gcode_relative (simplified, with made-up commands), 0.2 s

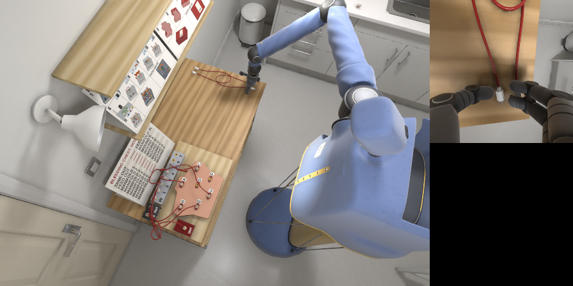R 563 -637 840, 3 -15 -99, -5 -99 15, 26, tips 0 -25 159, 15 23 160, -15 24 160. Base. Camera 389 439 2438, 14 -35 -93, -93 -37 0

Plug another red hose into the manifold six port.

G91 G1 X0.5 Y-0.2 Z-5.2 A0.0 B0.0 C0.0 S25.8
